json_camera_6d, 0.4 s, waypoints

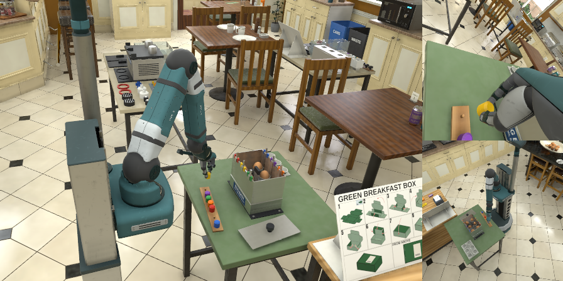R -14 142 1592, 0 87 49, 47 -43 77, 8, tips 15 31 124, 16 63 125, 7 45 63. Base. Camera 1033, 5 -86 -51
{"arm": {"position": [-0.014, 0.142, 1.592], "rotation": [-0.881, -0.230, 0.413, 0.473, -0.430, 0.769], "gripper": 0.008, "thumb": [0.015, 0.031, 0.124], "index": [0.016, 0.063, 0.125], "middle": [0.007, 0.045, 0.063]}, "base": [0.000, 0.000, 0.000]}

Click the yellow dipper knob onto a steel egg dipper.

{"arm": {"position": [0.084, 0.061, 1.515], "rotation": [-0.770, -0.310, 0.558, 0.639, -0.367, 0.677], "gripper": 0.000, "thumb": [0.020, 0.069, 0.105], "index": [0.023, 0.026, 0.106], "middle": [0.007, 0.045, 0.063]}, "base": [0.000, 0.000, 0.000]}
